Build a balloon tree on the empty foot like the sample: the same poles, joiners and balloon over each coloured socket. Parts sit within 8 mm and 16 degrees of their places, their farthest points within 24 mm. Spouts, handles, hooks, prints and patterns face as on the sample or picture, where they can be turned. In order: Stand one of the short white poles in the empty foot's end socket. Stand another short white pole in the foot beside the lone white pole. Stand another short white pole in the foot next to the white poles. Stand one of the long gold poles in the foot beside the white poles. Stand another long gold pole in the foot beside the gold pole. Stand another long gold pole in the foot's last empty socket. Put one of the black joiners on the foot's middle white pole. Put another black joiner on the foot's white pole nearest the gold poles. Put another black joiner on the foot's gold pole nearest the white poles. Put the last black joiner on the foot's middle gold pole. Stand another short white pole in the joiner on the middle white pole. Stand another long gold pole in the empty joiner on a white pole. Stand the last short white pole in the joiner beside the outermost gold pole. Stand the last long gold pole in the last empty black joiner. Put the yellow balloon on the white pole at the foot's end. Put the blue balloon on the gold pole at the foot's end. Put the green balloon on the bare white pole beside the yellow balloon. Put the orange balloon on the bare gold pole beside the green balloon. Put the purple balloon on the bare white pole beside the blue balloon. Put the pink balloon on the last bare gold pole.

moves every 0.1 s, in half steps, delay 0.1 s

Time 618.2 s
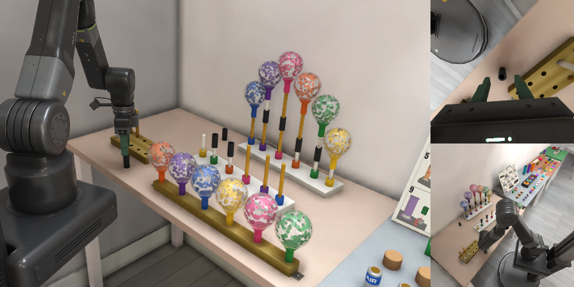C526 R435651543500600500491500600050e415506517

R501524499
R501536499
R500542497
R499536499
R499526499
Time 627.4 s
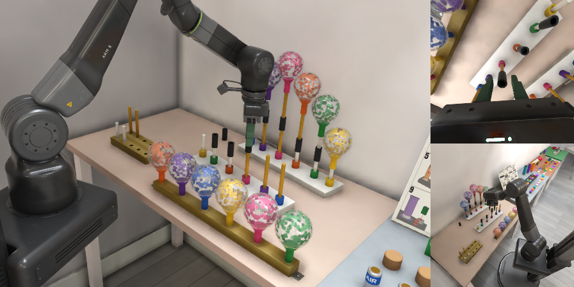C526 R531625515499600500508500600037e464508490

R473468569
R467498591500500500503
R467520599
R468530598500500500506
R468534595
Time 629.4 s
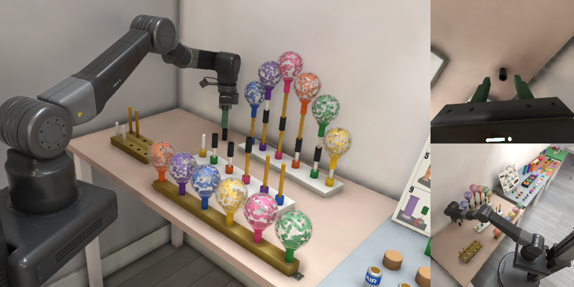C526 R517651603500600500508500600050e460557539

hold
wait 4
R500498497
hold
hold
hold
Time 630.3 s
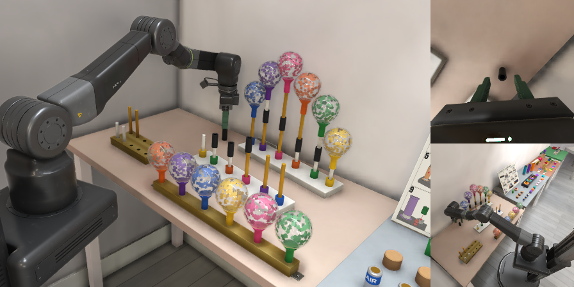C526 R518651603500600500508500600050e460557539

R499510499
R500524500
R500536500
R499540499
R499536499
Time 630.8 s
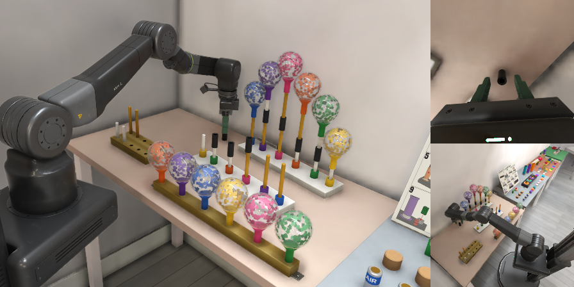C526 R518657603500600500508500600050e460561540

R499526499
R499512499
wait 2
R499498499500500500460
R499498499500500500460
R499498499500500500460
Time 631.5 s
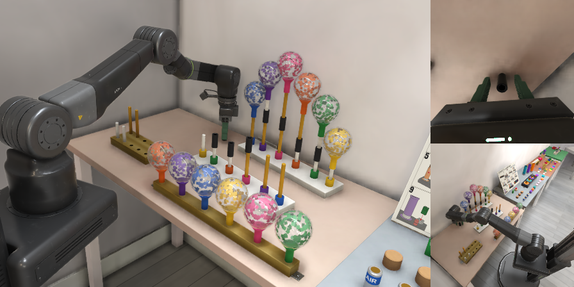C526 R518662603500600500508500600050e461564541

hold
R499498499500500500460
R499498499500500500473
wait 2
R499496499
R499484499
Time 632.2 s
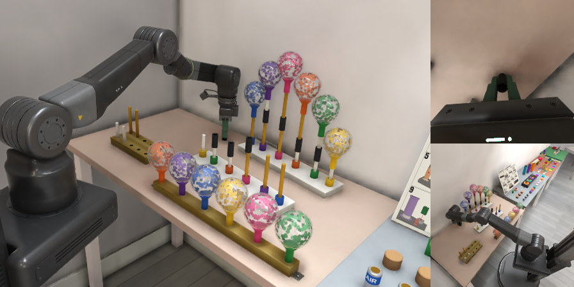C526 R518662603499600500508500600018e461565541

R497468497
R495452493
R491444484
R482446454
R475452423
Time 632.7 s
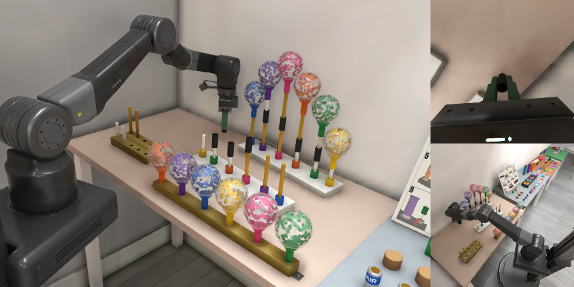C526 R517652600500600500508500600018e460556539

R478454408500498500500
R489456404
R505458405
R516460404
R526460408
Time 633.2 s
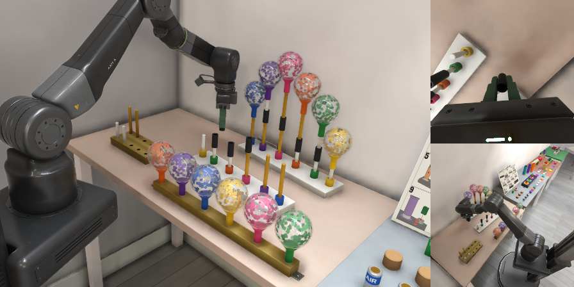C526 R514640575500600501507499600018e457531525

R535458410
R539460412
R541460413
R542460414
R542460414
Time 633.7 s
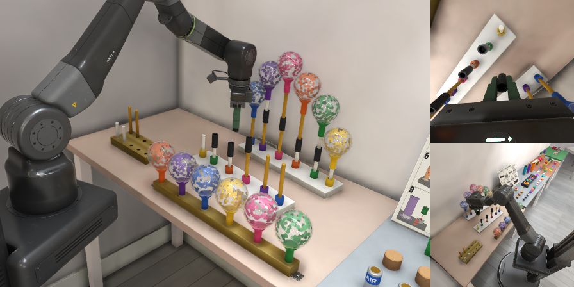C526 R525629550500600501507499600018e461518509

R542462411
R542462411
R539464412
R536464412499502499500
R530470406
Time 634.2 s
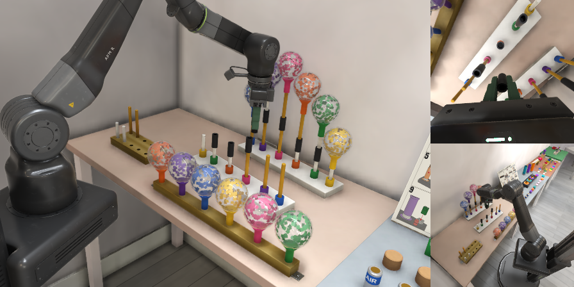C526 R537619526500600501507500600018e465512495

R525474404
R518482408
R511490419
R506502446
R501510472
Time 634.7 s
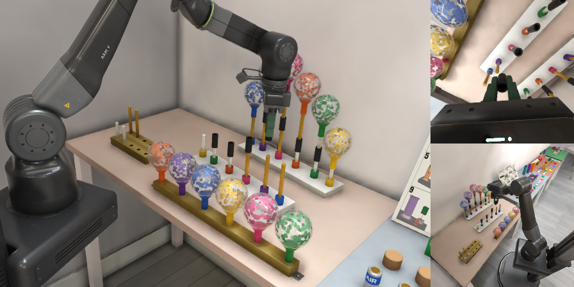C526 R543615502500600500508500600018e466507483

R499510489
R498502496
hold
hold
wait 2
R497516500
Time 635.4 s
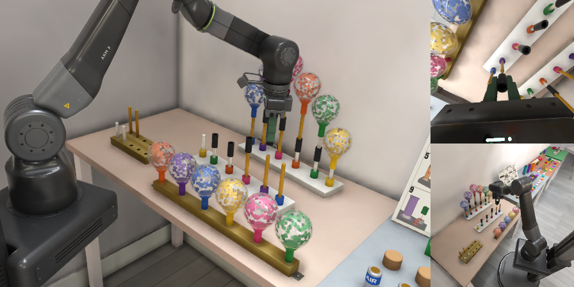C526 R543616500500600500508500600018e467508481

R497534500
R497538500
R499530499
R499520499
R497514500
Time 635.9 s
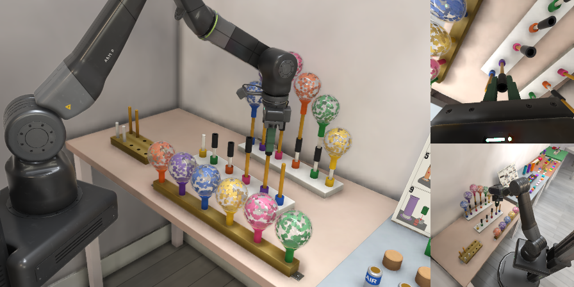C526 R544625500500600500508500600018e471510483

R497514500
R497518500
R499522499
R497524500
R497522500
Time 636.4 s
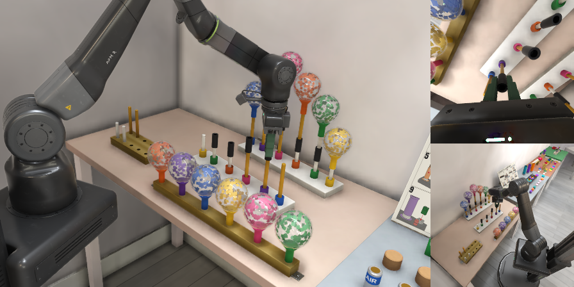C526 R544628500500600500508500600018e472512484

R497520500
R497520500
R496522499
R496526499
R497528500
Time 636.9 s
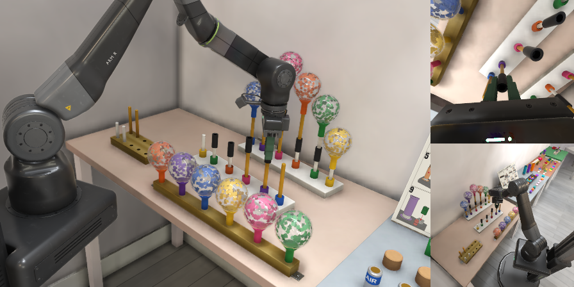C526 R543630500501600500508500600018e473513484

hold
R497530500
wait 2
R497522500
R497514500
R497506500
R497498500
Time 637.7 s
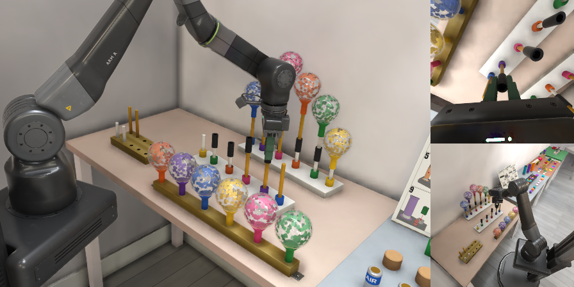C526 R543630500500600500508500600018e473513484

R497496500
hold
hold
R497496500500500500520
hold
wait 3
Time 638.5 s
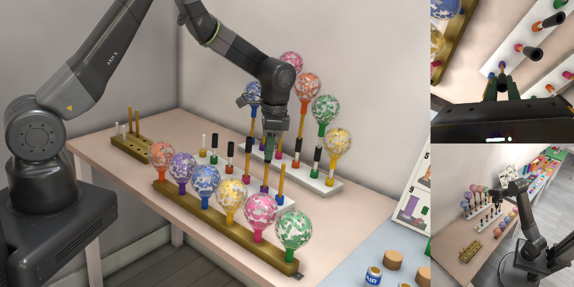C526 R543630500500600500508500600018e473513484

hold
R499490499
R497474497
R489456503
R474444514
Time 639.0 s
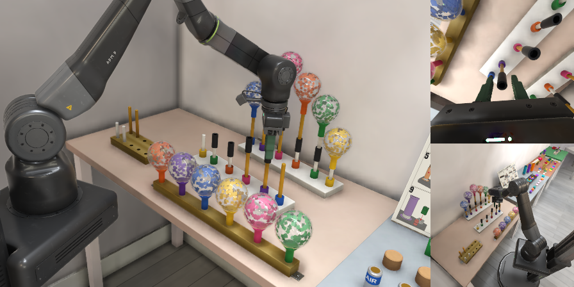C526 R543627500500600500508500600038e472512484

R452448529
R425466545
R410484556
R407498559
R407508559
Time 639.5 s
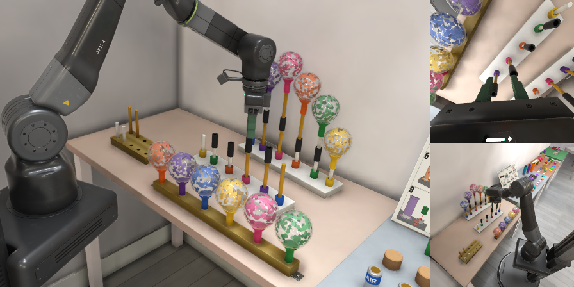C526 R528617510500600500508500600038e458503485

R405514557
R407518556501500501497
R407520556
R408520557
R408520557
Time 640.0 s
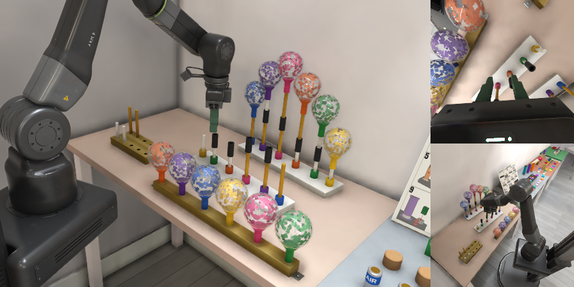C526 R505621524500600500508500600038e445499491

R408520557
R408520557
R408520557
R408520557
R407520556500500500497
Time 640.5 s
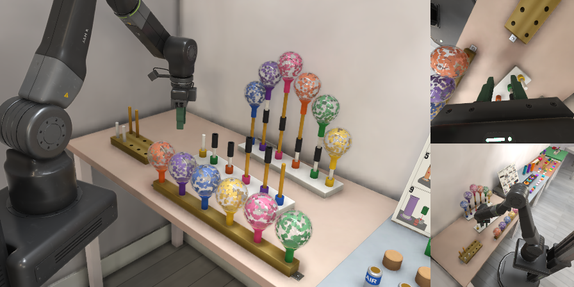C526 R478627543500600500508500600035e434499500

R410520556
R410522556
R411522557
R410520559
R410522559
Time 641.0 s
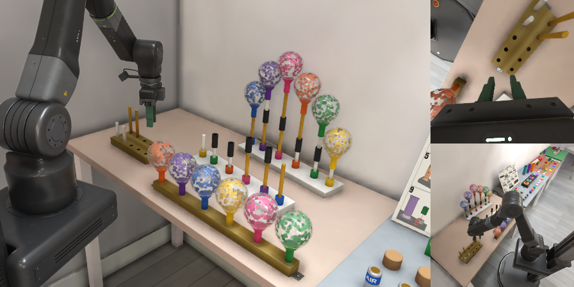C526 R452633559500600499508501600032e422502510

R413524559
R415526561
R433534550
R461550532
R485552514
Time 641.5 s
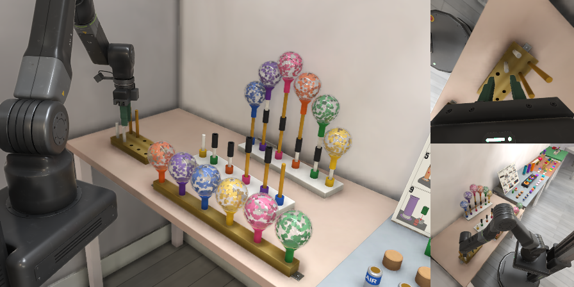C526 R429641575500600499508501600032e410509522

R497542503
R500526497
hold
R501500499
hold
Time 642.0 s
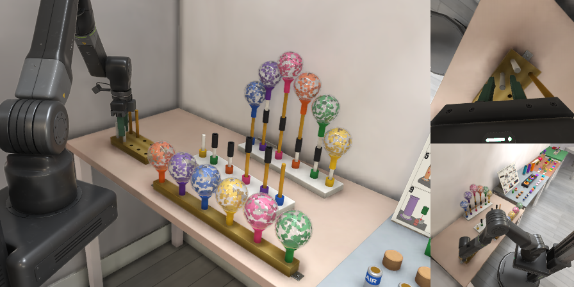C526 R427651577500600499508501600032e409516528

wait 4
R503498497
hold
hold
hold
R499500499500500500468
hold
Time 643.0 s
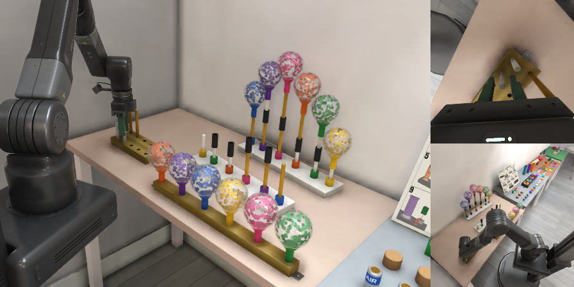C526 R428651577500600500508500600032e409516528

hold
R501498499
hold
hold
R500490497
